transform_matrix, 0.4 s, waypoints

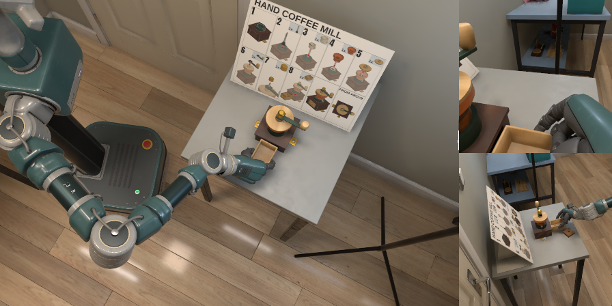R 636 -55 49, 24 58 -78, 92 -39 0, 34, tips 15 14 124, 14 81 125, 6 45 63, -10 43 56, -22 42 51. Base. Camera 612 -424 1283, -6 28 -96, 99 15 -2
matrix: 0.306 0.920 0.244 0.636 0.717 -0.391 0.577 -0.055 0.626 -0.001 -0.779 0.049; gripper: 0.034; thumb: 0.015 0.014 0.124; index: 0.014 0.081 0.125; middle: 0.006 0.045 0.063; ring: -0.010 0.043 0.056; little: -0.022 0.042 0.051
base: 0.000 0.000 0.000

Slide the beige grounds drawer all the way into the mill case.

matrix: 0.273 0.933 0.233 0.639 0.742 -0.359 0.567 -0.050 0.612 0.018 -0.790 0.051; gripper: 0.019; thumb: 0.017 0.040 0.119; index: 0.018 0.055 0.120
